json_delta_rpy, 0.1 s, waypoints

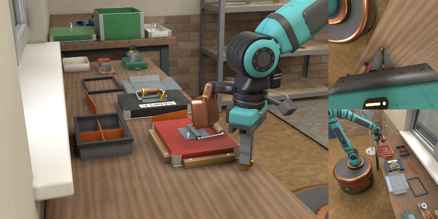R 409 -111 31, 0 0 -100, 90 44 0, 8. Camera 990 430 421, -53 -78 -34, -82 57 -1

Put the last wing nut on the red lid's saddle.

{"arm": {"position": {"x": -0.3, "y": 0.0, "z": 0.2}, "rotation": {"roll": 0.0, "pitch": -0.1, "yaw": -0.8}, "grip": 0.00}}
